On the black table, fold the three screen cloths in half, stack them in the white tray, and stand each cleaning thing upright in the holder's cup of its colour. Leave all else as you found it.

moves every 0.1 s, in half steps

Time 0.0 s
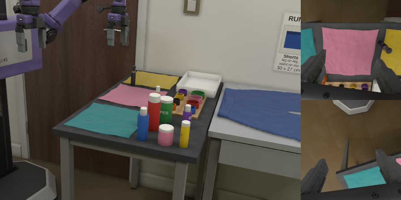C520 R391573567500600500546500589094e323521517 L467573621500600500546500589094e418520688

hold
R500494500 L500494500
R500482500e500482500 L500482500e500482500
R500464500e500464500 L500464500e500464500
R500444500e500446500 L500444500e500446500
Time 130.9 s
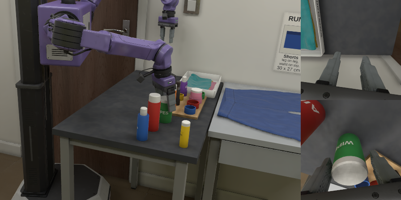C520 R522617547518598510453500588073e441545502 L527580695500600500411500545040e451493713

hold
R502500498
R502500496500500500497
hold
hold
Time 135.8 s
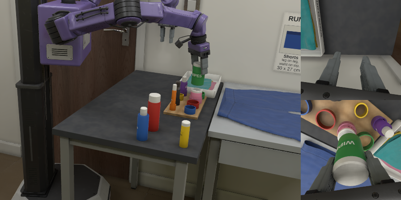C520 R560593601518598509456500590056e482529547 L527580695500600500411500545040e451493713

R526520589
R520544568
R514564547
R508572525
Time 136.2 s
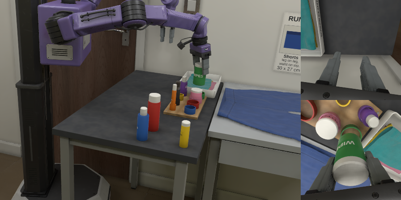C520 R564598613518598509456500590056e487533558 L527580695500600500411500545040e451493713

R503564510
R500542502
R498522500
hold
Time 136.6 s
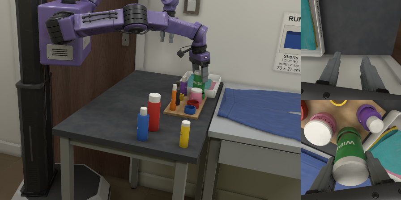C520 R564606614519598510456500590056e488537560 L527580695500600500411500545040e451493713

hold
hold
hold
R502500498
R502500498
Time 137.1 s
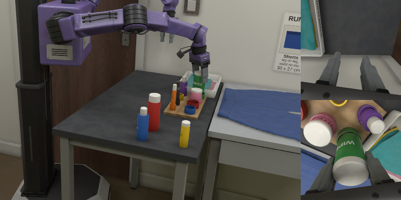C520 R564607614519598510456500590056e488537559 L527580695500600500411500545040e451493713

R502504498
R500506498
R500510498e502512496
R500512500
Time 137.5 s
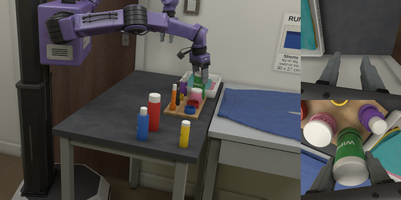C520 R565608613519598509456500590056e488537559 L527580695500600500411500545040e451493713

R500512500
R500514500
R500512500
R498514500
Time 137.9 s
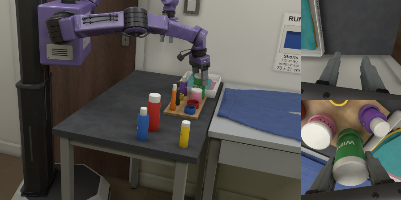C520 R565610613519598509456500590056e488539559 L527580695500600500411500545040e451493713

R498512500
R498514500
R500514500
R500514500
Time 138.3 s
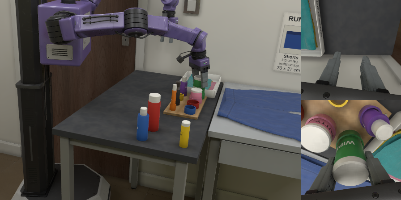C520 R565613613519598510456500590056e488540559 L527580695500600500411500545040e451493713

R500514500
R500512500
hold
hold
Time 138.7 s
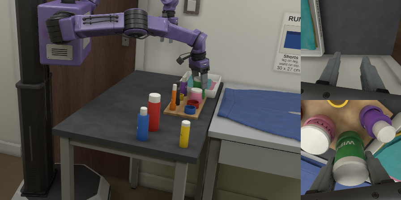C520 R565614613519598509456500590056e489541560 L527580695500600500411500545040e451493713

hold
R500500500
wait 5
R500500500500500500514
hold
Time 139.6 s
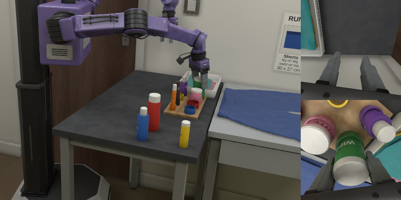C520 R565614613519598509456500590070e489541560 L527580695500600500411500545040e451493713

hold
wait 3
R498484500
R498464500
R498436496
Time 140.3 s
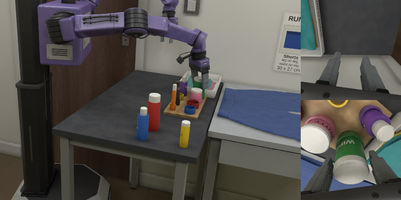C520 R565613613519598509456500590070e488540560 L527580695500600500411500545040e451493713

R497418490
R491422465500504502500
R483438438500508502497e481466446
R478464414500512504500
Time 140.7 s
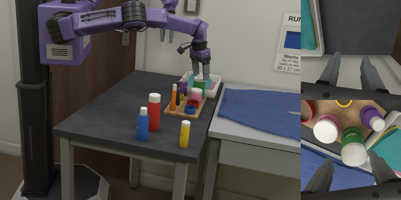C520 R564601610519598509457500590067e486533556 L527580695500600500411500545040e451493713

R475482399500514504500
R473492393500514504500
R471498391500514504497
R471500391500516504500e463492422
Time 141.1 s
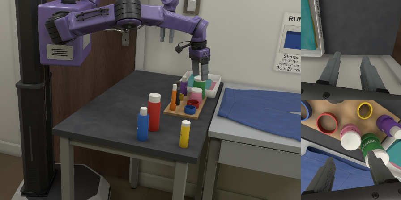C520 R560599594518598508464499593064e482530544 L527580695500600500411500545040e451493713

R472500389499516506500e462498426
R472500389499514506500e460502428
R474500389499514506497e460502434
R471500391498514504500e457504436
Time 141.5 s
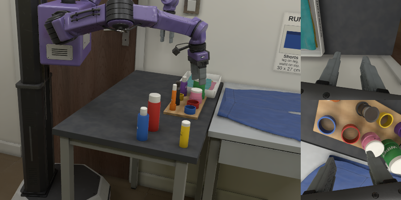C520 R556599578516599506471499596061e476530532 L527580695500600500411500545040e451493713

R471500391498514504500
R471502391498514504500
R471500391500514504497
R472500389499516506500
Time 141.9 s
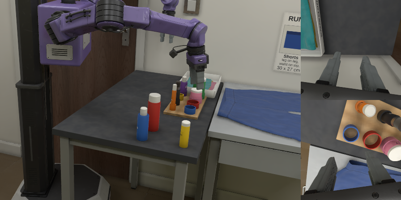C520 R552599561515599504478499598058e469531523 L527580695500600500411500545040e451493713

R471500391500516504500
R471500391500514504500e456514454
R471500391498514504497e458520456
R474500389498514504500
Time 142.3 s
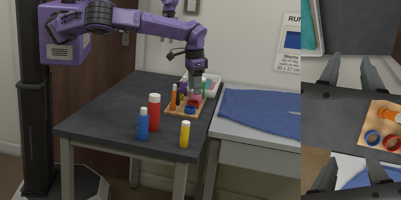C520 R548599547513599504485498599055e462532516 L527580695500600500411500545040e451493713

R474500389497516506500
R474500389500516504500
R471502391500514504497
R471500391500514504500
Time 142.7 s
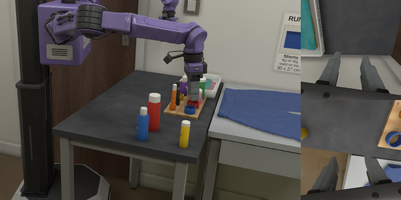C520 R544599528511599502494499600052e456535511 L527580695500600500411500545040e451493713

R471500391498514504500
R471500391498514504500
R471500391498514504497
R471504391500516504500e479518484
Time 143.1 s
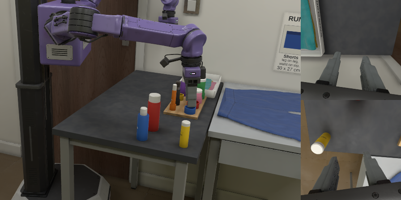C520 R540599511509600501501499600049e451536508 L527580695500600500411500545040e451493713

R473514395499516506500e485520489
R479538416
R485566440
R491590467
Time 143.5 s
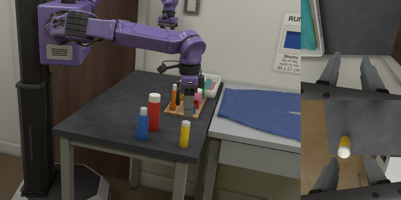C520 R536603498507600500508499600049e449539506 L527580695500600500411500545040e451493713

R495600484498502500500
R497592494
R498576498
R500548500
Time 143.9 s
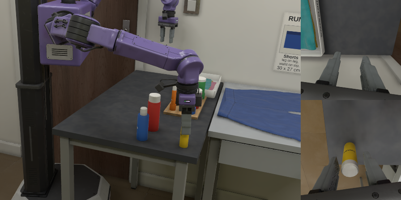C520 R536617495507600500509500600049e451543506 L527580695500600500411500545040e451493713

R500526500
hold
hold
hold
R500500500500500500497
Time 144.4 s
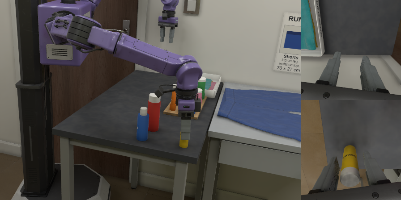C520 R536621495507600499509500600049e451544506 L527580695500600500411500545040e451493713

hold
R500500500500500500497
R500500500500500500497
R500500500500500500497
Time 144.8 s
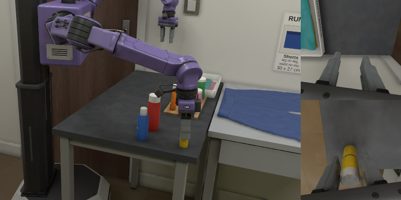C520 R536621495507600499509500600043e451544506 L527580695500600500411500545040e451493713

R500500500500500500497
R500498500500500500497
R500498500500500500497
R500498500500500500497
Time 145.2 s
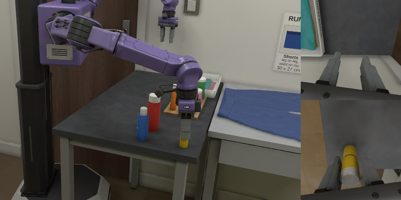C520 R536621495507600499509500600037e452544506 L527580695500600500411500545040e451493713

R500500502500500500497
R500500502500500500497
R500500502500500500497
R500500500500500500497
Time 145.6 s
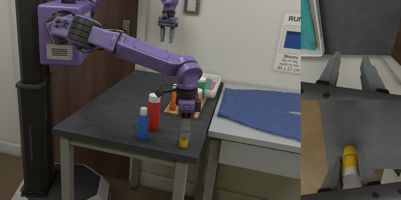C520 R536621496507600499509500600031e452544506 L527580695500600500411500545040e451493713

R500500500500500500497
R500500500500500500497
R500500500500500500497
hold
R500500500500500500497
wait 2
R500484500
R500466500
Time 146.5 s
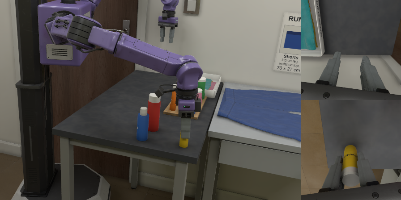C520 R536620495507600499509500600028e452543506 L527580695500600500411500545040e451493713

R500440500
R498418500e482484494
R498404500e484484495
R498398500
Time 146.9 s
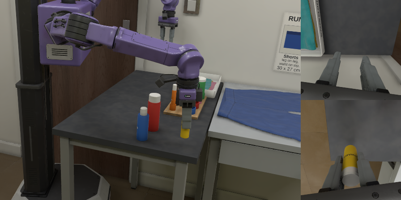C520 R536610495507600499509500600028e449541506 L527580695500600500411500545040e451493713

R500396500
R500398504
R500404520
R502416540
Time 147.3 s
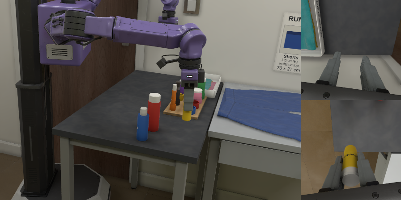C520 R536595496507600500509500600028e448537506 L527580695500600500411500545040e451492713

R502440564500502500500
R505464583
R505484597500504500500
R505494603
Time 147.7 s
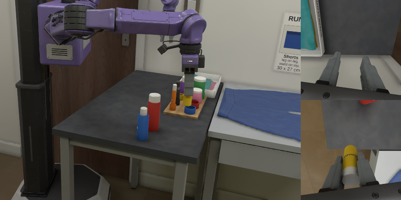C520 R536587507507600499510500600028e448534507 L527580695500600500411500545040e451492713

R505500605500504500500e515486511
R505500605502504500500e519486514
R505500605e523486516
R505500605502504500500e522484518
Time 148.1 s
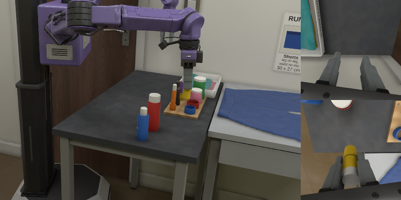C520 R537587522507600499512500599028e450531509 L527580695500600500411500545040e451493713

R505500605e528480523
R505500605500504500500e528480525
R505498605
R505500605500504500500
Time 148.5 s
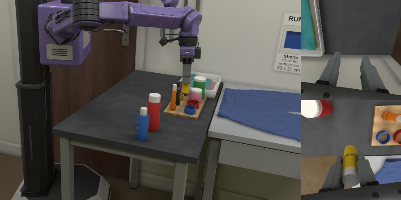C520 R538587538507600499514500599028e454528512 L527580695500600500411500545040e451493713

R505500605
R505500605
R505500605502502500500e537478539
R505500605502504500500e536480541
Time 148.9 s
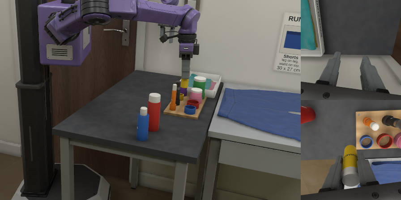C520 R539587554507600499515500599028e460524518 L527580695500600500411500545040e451493713

R505500605e540482546
R505500605500504500500e540482550
R505498605
R505498605500504500500
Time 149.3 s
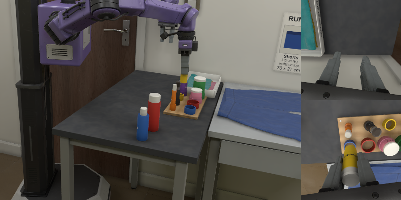C520 R539587570507600499517500599028e466521525 L527580695500600500411500545040e451493713

R505500605
R507500605502504500500
R505500605e537490563
R505502603e536494565
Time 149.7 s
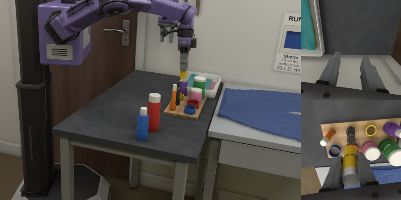C520 R540587585507600499519500598028e471518535 L527580695500600500411500545040e451493713

R505516599500504500500e537502563
R504534589
R504558565
R502580540
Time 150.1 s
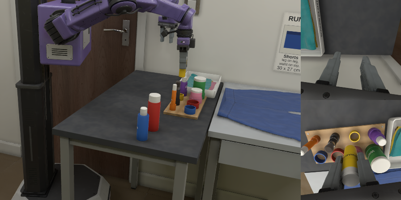C520 R541590598506600498520501598028e477519545 L527580695500600500411500545040e451492713

R500594518502500498500
R499598506e520542502
R498588502
R500570500
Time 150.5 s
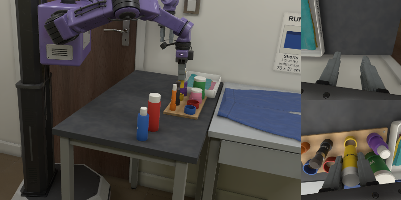C520 R541605602507600499520500598028e480524547 L527580695500600500411500545040e451493713

R500546500
hold
hold
hold
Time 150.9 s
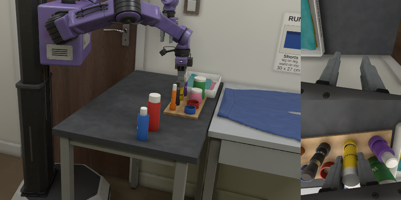C520 R541611602507600499520500598028e481527547 L527580695500600500411500545040e451493713

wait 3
R500500500
R500502500
R500506500
R500508500
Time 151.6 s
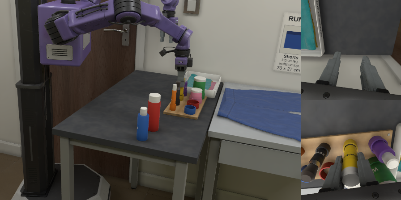C520 R541611602507600499520500598028e481527547 L527580695500600500411500545040e451493713

R500512500
R500512500
R500514500
R500514500
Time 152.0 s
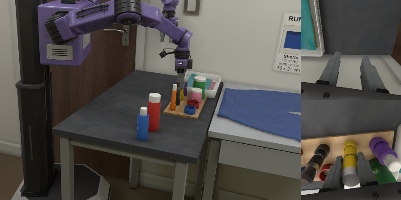C520 R541613602507600499520500598028e482528547 L527580695500600500411500545040e451493713

R500514500
R500514500
R500514500
R500514500
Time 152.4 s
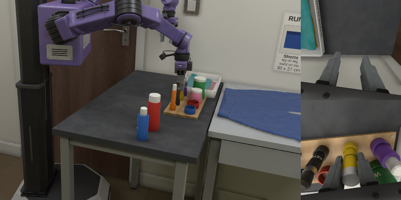C520 R541616602507600499520500598028e482528547 L527580695500600500411500545040e451493713

R500514500
R500514500
R500514500
hold
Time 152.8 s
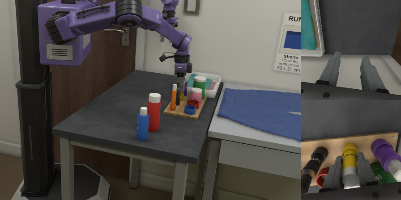C520 R541618602507600499520500598028e483529548 L527580695500600500411500545040e451493713

R498506500
R498506500
hold
R500500500
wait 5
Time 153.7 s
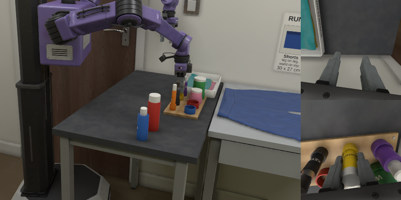C520 R541618602507600499520500598028e483529548 L527580695500600500411500545040e451493713

R500500500500500500515
hold
hold
hold
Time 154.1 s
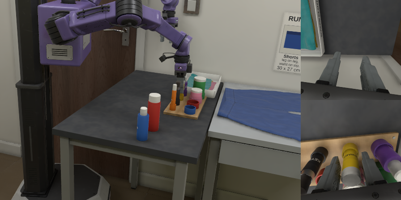C520 R541618602507600499520500598043e483529548 L527580695500600500411500545040e451493713

hold
hold
R498484500
R498464500
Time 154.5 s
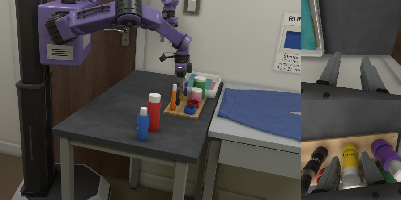C520 R541617602507600499520500598043e483529548 L527580695500600500411500545040e451493713

R500436500
R500414500
R500400500e479460492
R498394496e477460490
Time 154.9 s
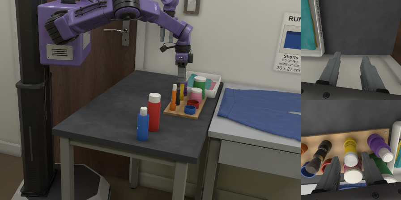C520 R541604602507600499520500598043e480524547 L527580695500600500411500545040e451493713

R490402479500494500500e472464473
R482418458500486502500e466470457
R470446433500478502500e459482436
R463470414498472502503e455496422
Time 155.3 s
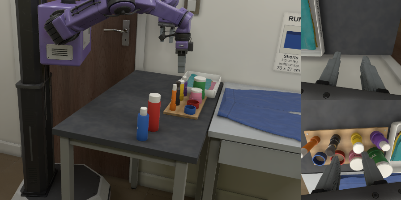C520 R539593596507600499513500599043e476519542 L527580695500600500411500545040e451493713

R458488404498470502500e449508413
R457496400498468502504e448516411
R457498400498468504500e443522413
R457500398498466504500
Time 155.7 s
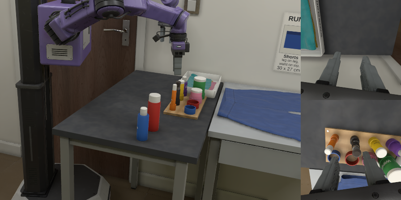C520 R532591581506600500497500600047e468520528 L527580695500600500411500545040e451493713

R457500398498466504500
R455502398498466504503
R455502398500466502500
R455502398500466502500
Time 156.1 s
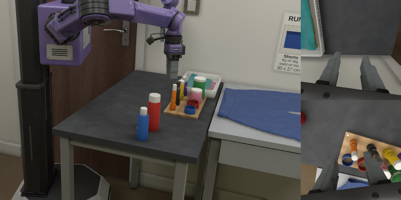C520 R526592565505600500479501598050e458525516 L527580695500600500411500545040e451493713

R455500398498466502500
R455502398498468504500e429552442
R457500398498468504500
R457502398498468504503
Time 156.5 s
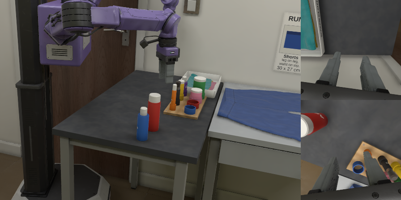C520 R519592550504600501463501593050e447532507 L527580695500600500411500545040e451493713

R457500396498466504500
R457500396498466504500
R455500396498466504500
R455502396498466502503
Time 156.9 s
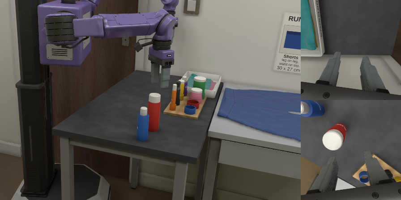C520 R513591534502600501447500585056e436541501 L527580695500600500411500545040e451493713

R455502396498468502500
R455502396498468502500
R457502398498468504500
R457504398498466504500
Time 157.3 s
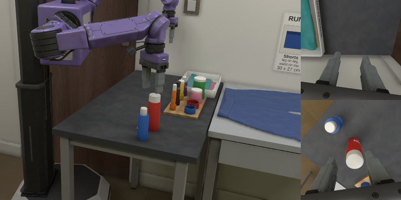C520 R506592519502600501433500574056e426551498 L527580695500600500411500545040e451493713

R458514402498468504500
R462530410498470504503
R472556433
R484582458498488502500
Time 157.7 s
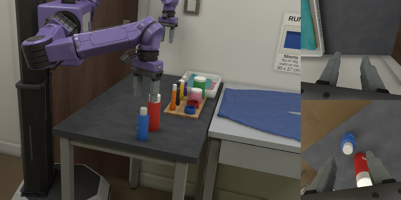C520 R501597506500600501423500564059e420559498 L527580695500600500411500545040e451493713

R492600481
R497604492
R498592498
R500574500
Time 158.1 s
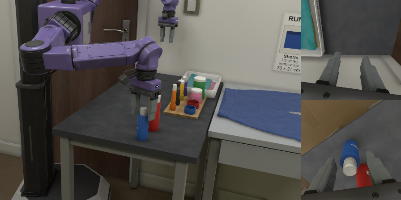C520 R500611505500600500422500563059e417563498 L527580695500600500411500545040e451493713

R500548500
R500526500
hold
hold
